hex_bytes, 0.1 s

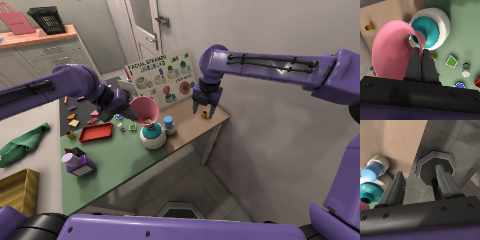R 97 365 349, 0 100 0, 90 0 -43, 58. L -184 361 321, 40 90 19, -88 43 -19, 6. Base. Camera 567, 0 77 64, 100 0 0

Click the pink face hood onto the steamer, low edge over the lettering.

8008008008008008006308057FA7FF81A7FD7E4FF5800800800
